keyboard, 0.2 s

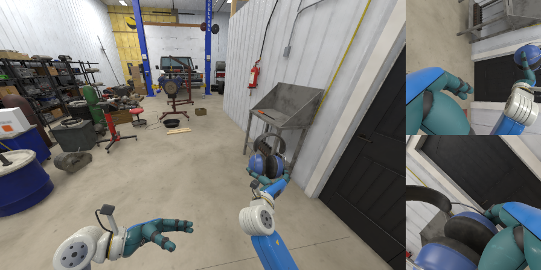R 252 368 422, 0 0 100, 100 0 0, 96, tips 14 -23 117, 21 114 116, 3 113 121. L -57 395 196, 97 -12 -23, -25 -64 -72, 96, tips 15 12 123, 21 -106 124, 4 -106 125. Base. Head 0 27. Camera 1545, 0 46 89, 100 0 0

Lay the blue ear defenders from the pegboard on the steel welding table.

-
